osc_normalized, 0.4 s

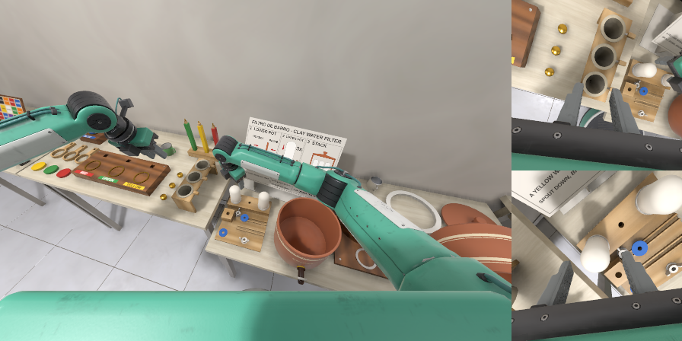R 595 86 181, 11 -8 -99, -74 -67 -3, 63. L 555 333 377, 33 -16 -93, -12 -98 13, 35. Base. Head 0 48. Camera 134 3 769, 67 0 -75, 0 -100 0

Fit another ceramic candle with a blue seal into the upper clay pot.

[0.020, 0.091, -0.059, -0.089, -0.021, 0.048, -0.15, -0.264, 0.545, -0.156, 0.100, -0.101, -0.080, 0.37, 0.000, 0.000, 0.000, 0.000, 0.000]
